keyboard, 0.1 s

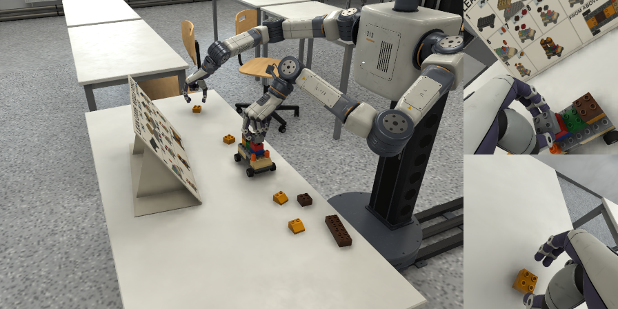R -166 638 1462, 0 100 0, -99 0 16, 48, tips 15 15 124, 24 78 125, 6 78 125, -10 40 66, -22 39 60. L 64 569 1024, 0 100 0, 92 0 40, 26, tips 15 -25 124, 24 -66 126, 6 -66 125, -10 -41 56, -22 -41 51. Base. Camera 1455, -1 53 85, 100 2 0

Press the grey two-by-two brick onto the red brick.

R> x1 L> f1 x14
